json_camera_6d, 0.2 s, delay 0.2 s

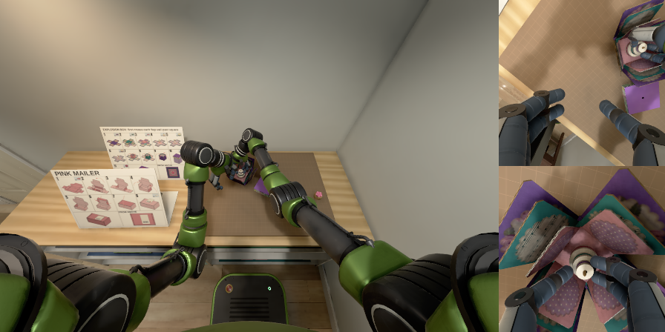R -51 27 926, 1 62 78, 94 -26 20, 22, tips 0 -20 145, 12 19 146, -12 19 146. L -102 64 705, 0 62 79, 77 -51 39, 45, tips 0 32 146, 12 -30 146, -12 -30 147. Base. Head 0 52. Camera 807, 0 -62 -79
{"right": {"position": [-0.051, 0.027, 0.926], "rotation": [-0.330, -0.740, 0.587, 0.944, -0.262, 0.200], "gripper": 0.022, "thumb": [0.000, -0.020, 0.145], "index": [0.012, 0.019, 0.146], "middle": [-0.012, 0.019, 0.146]}, "left": {"position": [-0.102, 0.064, 0.705], "rotation": [-0.644, -0.601, 0.473, 0.765, -0.509, 0.394], "gripper": 0.045, "thumb": [0.000, 0.032, 0.146], "index": [0.012, -0.030, 0.146], "middle": [-0.012, -0.030, 0.147]}, "base": [0.000, 0.000, 0.000], "head": [-0.002, 0.902]}

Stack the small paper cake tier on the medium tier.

{"right": {"position": [-0.051, 0.023, 0.921], "rotation": [-0.329, -0.740, 0.587, 0.944, -0.262, 0.200], "gripper": 0.024, "thumb": [0.000, -0.020, 0.145], "index": [0.012, 0.022, 0.147], "middle": [-0.012, 0.020, 0.146]}, "left": {"position": [-0.102, 0.064, 0.706], "rotation": [-0.644, -0.601, 0.474, 0.765, -0.508, 0.395], "gripper": 0.045, "thumb": [0.000, 0.032, 0.146], "index": [0.012, -0.030, 0.147], "middle": [-0.012, -0.031, 0.147]}, "base": [0.000, 0.000, 0.000], "head": [-0.001, 0.902]}
